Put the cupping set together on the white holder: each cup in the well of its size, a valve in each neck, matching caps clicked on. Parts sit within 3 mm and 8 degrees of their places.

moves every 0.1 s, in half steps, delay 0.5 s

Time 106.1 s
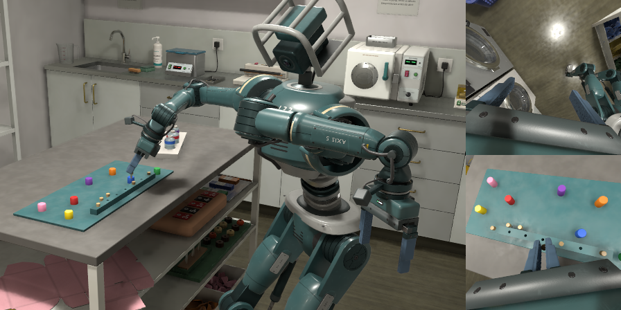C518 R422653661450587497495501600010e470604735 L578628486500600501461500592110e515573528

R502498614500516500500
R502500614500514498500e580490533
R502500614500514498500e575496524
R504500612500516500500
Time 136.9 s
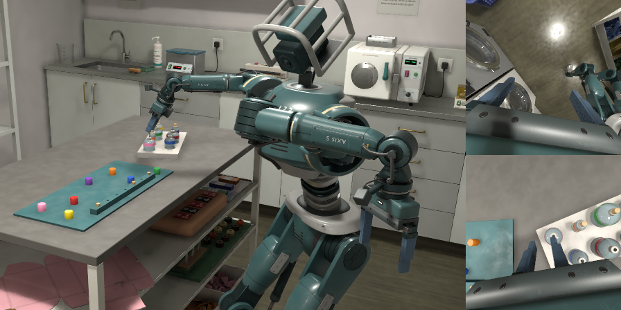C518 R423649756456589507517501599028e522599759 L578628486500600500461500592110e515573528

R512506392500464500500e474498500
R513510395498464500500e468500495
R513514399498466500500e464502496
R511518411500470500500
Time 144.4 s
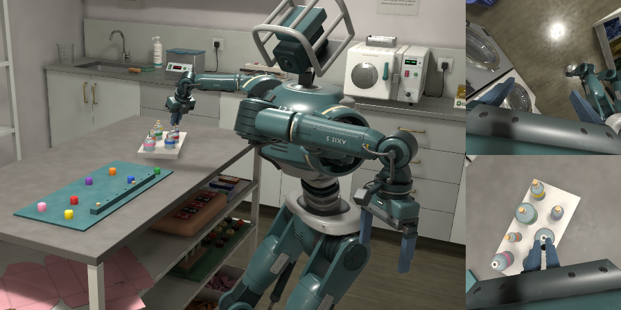C518 R443650791472590535580501561010e532599759 L578628486500600501461500592110e515573528

R498514502
R500518500
R502520500
R500518500
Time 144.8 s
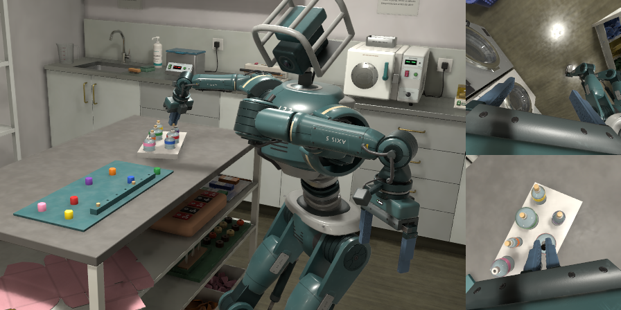C518 R441651794472590535579501561010e529599759 L578628486500600501461500592110e515573528

R500510500
R500504500
hold
hold
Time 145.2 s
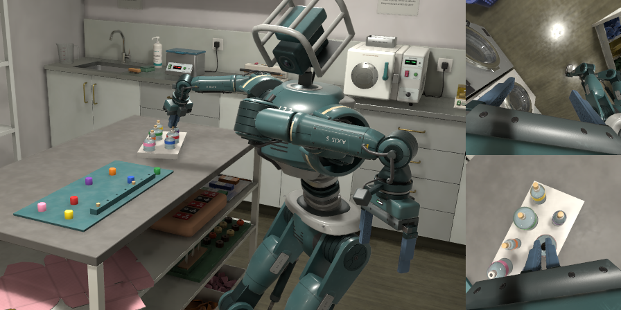C518 R440654794472590535580501561010e529599759 L578628486500600501461500592110e515573528

R500500500500500500518
hold
hold
hold
hold
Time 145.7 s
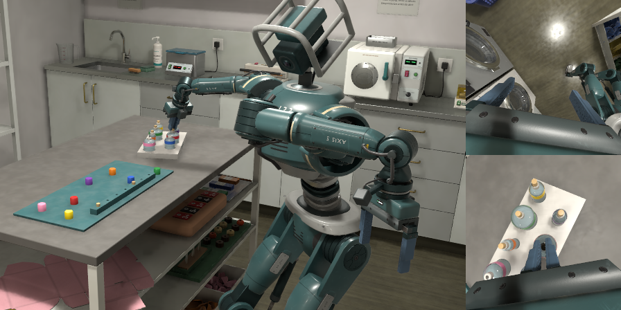C518 R440656794472590535580501561010e528599759 L578628486500600501461500592110e515573528

hold
hold
hold
R497486493500498500500
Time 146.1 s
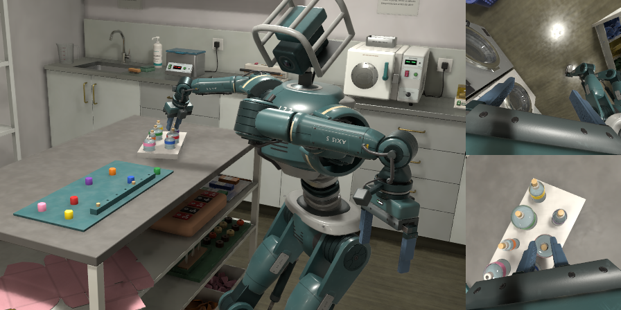C518 R441656794472590535580501561028e528599759 L578628486500600501461500592110e515573528

R495472481500496500500
R494470452500490500500e506504499
R488474423500484500500
R484482402500480500500
R482488390500478498500
R480494385500478500500e488498502
R480498385498478500500e482504501
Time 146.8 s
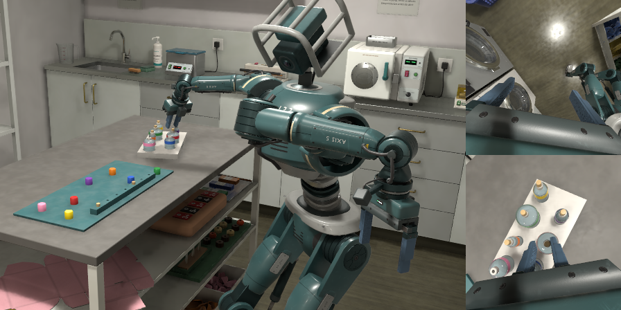C518 R440653791472590534578501562028e529598759 L578628486500600500461500592110e515573528

R480500385498476500500e476506498
R480500385500476500500
R480500385500476500500
R482500386498476500500
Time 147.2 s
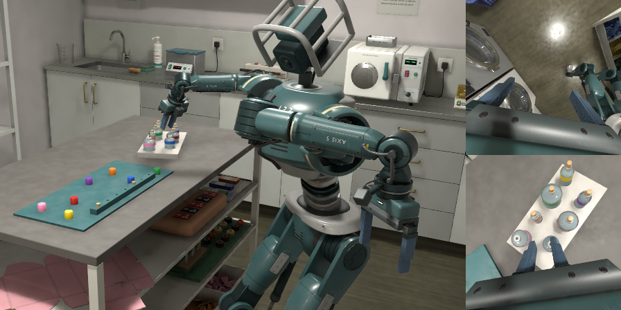C518 R437649770467590530568500574028e530598759 L578628486500600500461500592110e515573528

R482500386498476500500
R480500385500476500500
R480500385500478500500
R483500384500478500500
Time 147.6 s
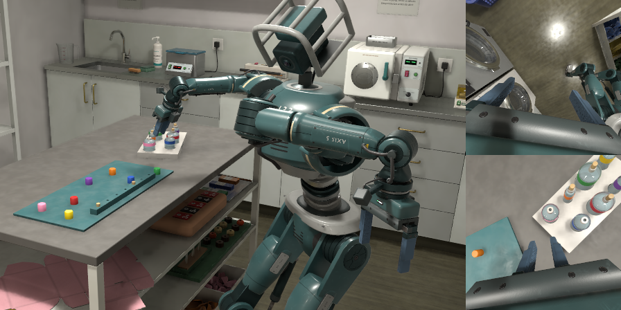C518 R433649745462589524554500584028e525598759 L578628486500600500461500592110e515573528

R483500384498476500500
R482502386498476500500
R482506386500476500500
R484512390500478500500
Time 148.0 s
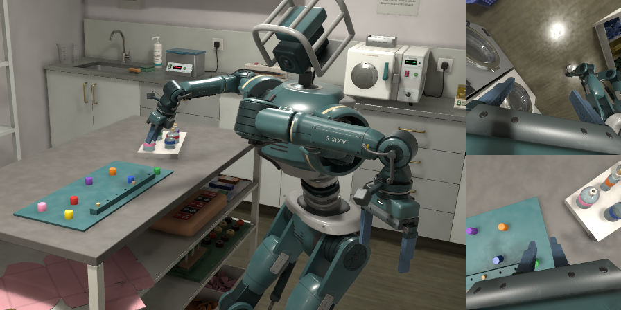C518 R429649720459590517539500592028e513598758 L578628486500600500461500592110e515573528

R486518402500480500500
R488526415500482500500e436502459
R491532434500486500500
R492536450498490500500
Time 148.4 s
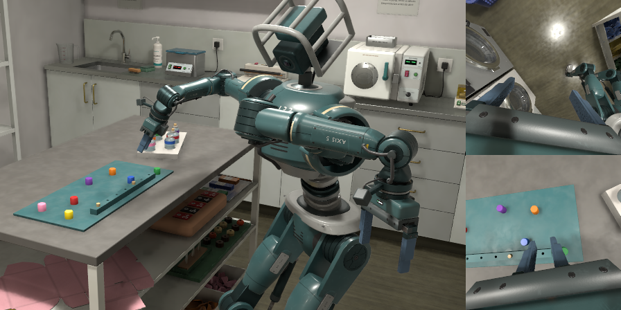C518 R426649696457590509522501598028e495598753 L578628486500600500461500592110e515573528

R495542469498494500500
R498540486500496500500
R499528494
R500516498
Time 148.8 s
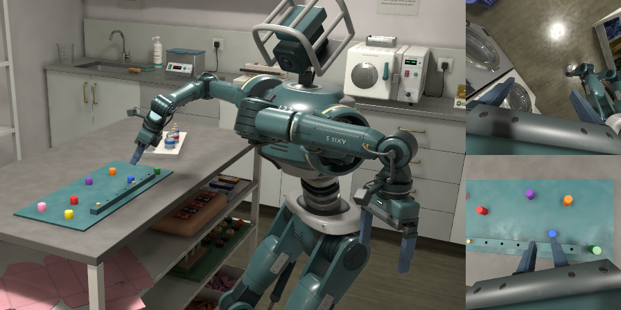C518 R423654676456590503508500600028e479599743 L578628486500600500461500592110e515573528

R500508500
R500506500
hold
R500500500
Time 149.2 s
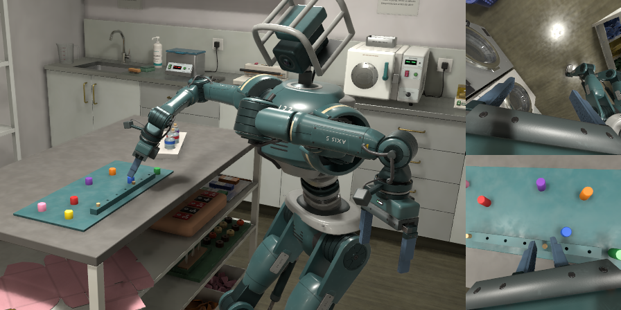C518 R422662670457590501504500600028e473601739 L578628486500600501461500592110e515572528

hold
hold
R500512500
R500524500
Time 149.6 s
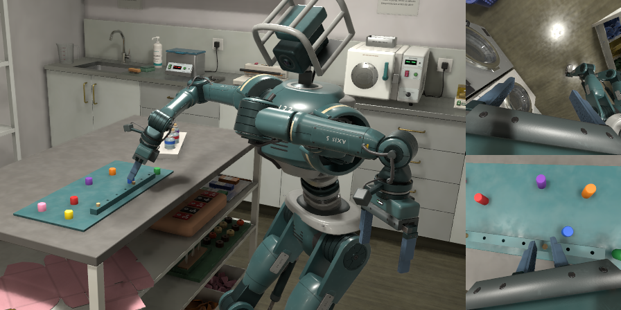C518 R422664670457590501504501600028e473602738 L578628486500600501461500592110e515572528

R500524500
R502512500
R502504500
hold
R500500502500500500472
hold
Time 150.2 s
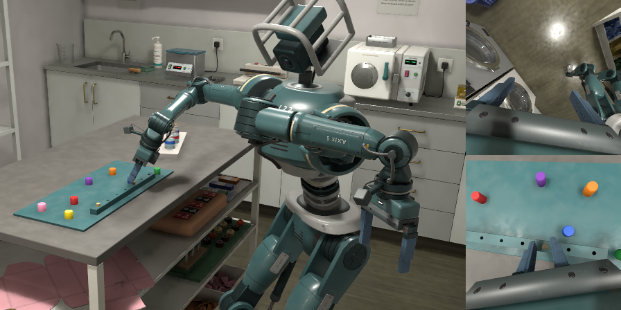C518 R422666670456590501504501600028e472603738 L578628486500600501461500592110e515572528

R500500500
hold
hold
hold
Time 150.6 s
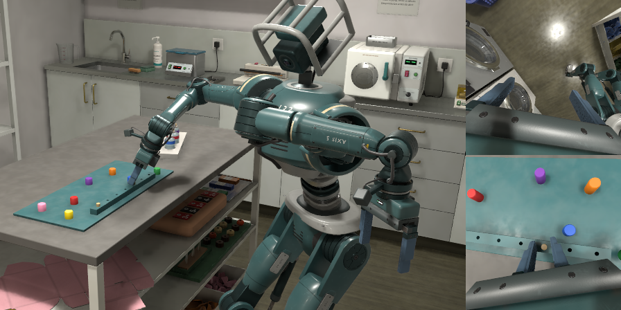C518 R422668670457590501504501600028e472603738 L578628486500600501461500592110e515572528

R500498500
R500490500
R500478500
R500464500
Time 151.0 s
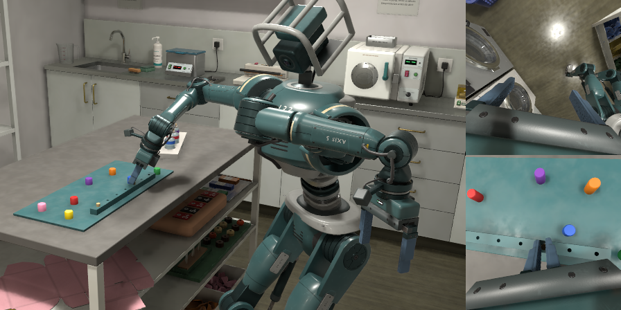C518 R422668670457590501504501600010e472603738 L578628486500600501461500592110e515572528

R500458500
R500472500
hold
hold
hold
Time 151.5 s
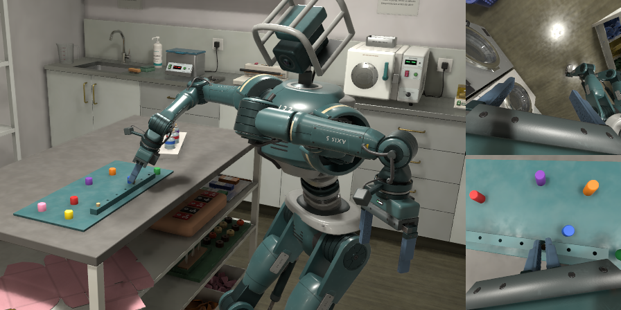C518 R422666670456590501504501600010e473603738 L578628486500600501461500592110e515572528

R500484502
R499464508500502500500
R500446526500504500500
R502438549500506500500
R504444578500508500500
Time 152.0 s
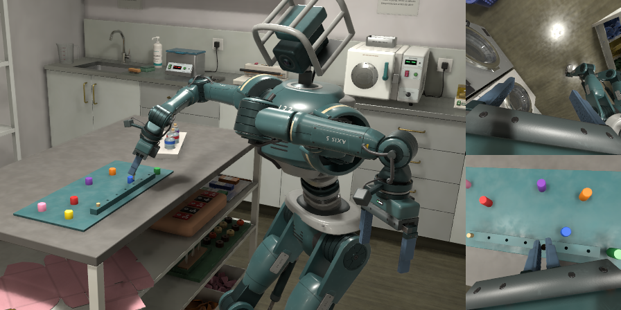C518 R422660670456590501504501600010e473601739 L578628486500600501461500592110e515572528

R502458598500510500500
R503474608500512500500
R502484612500514500500e580500542
R502492612500514500500e577506535
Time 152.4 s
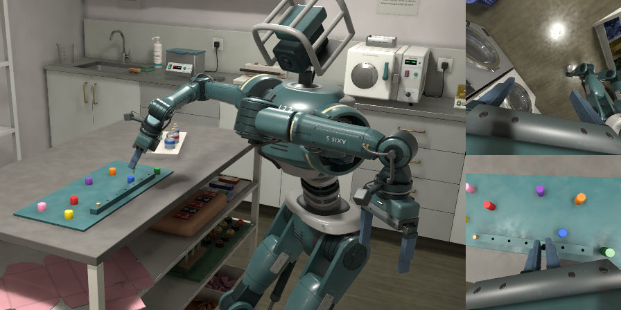C518 R422653672456590502505501600010e475600741 L578628486500600501461500592110e515572528

R504498614500512500500e575508526 Le498504502
R504500614500512500500e570504520
R504500612500514500500e563502514
R504502612502514500500e555504511
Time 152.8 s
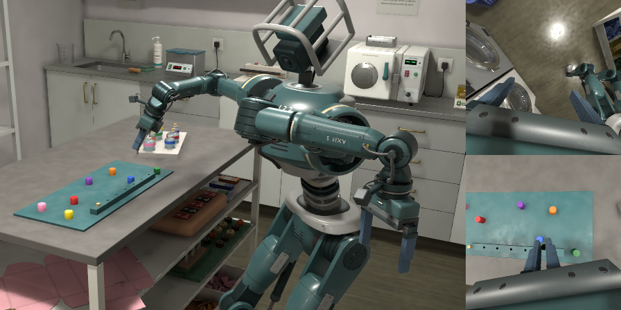C518 R423644692456590505512501599010e490597750 L578628486500600501461500592110e515572528

R504502612502512500500e549506508
R504504612500512500500e540506504
R502504610500512500500
R502508598500512500500
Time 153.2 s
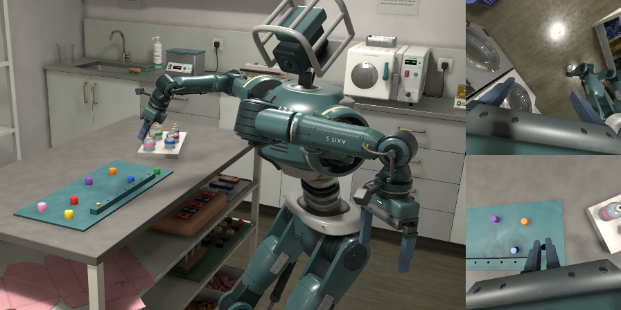C518 R423643716457590508521501598010e506599757 L578628486500600500461500592110e515573528

R502510585502510500500
R503512569502508500500
R503514555500506500500
R502518535500504500500
